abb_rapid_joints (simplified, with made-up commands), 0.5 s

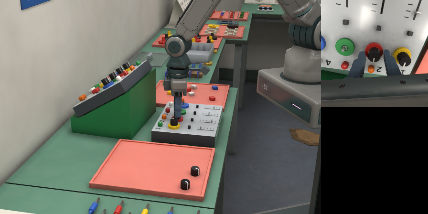R joints -20 42 -31 117 40 32 -24, 507 -35 851, 0 0 -100, 26 96 0, 34. Torso joints 546. Base. Camera 978 1271 1420, -28 -89 -37, -95 30 0
MoveAbsJ [-20.2,42.2,-30.6,116.5,40.1,32.0,-23.8], v10, fine, tool0;
g_MoveTo 34.2;
Set_torso [545.8];
Set_base [0.0,0.0,0.0];

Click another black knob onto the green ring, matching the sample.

MoveAbsJ [-30.5,40.5,-31.9,113.7,36.0,35.9,-21.3], v200, fine, tool0;
g_MoveTo 35.9;
Set_base [-0.2,0.0,0.0];
